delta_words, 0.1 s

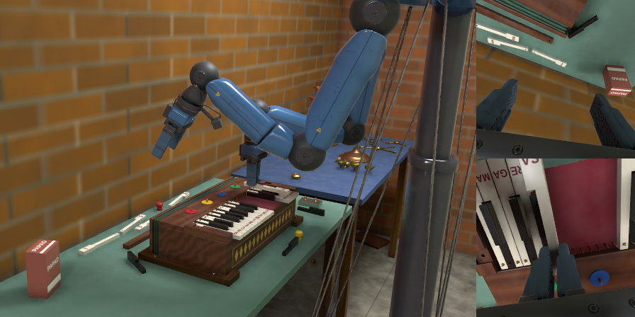R 67 512 1581, -1 100 0, -48 -1 -88, 11. L -180 355 1353, -45 88 11, -23 0 -97, 94. Base. Camera 677, 1 27 96, 100 -4 0

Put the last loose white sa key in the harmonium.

R right 1 down 4 near 1 cw 1 close 11 L right 0 B500500500
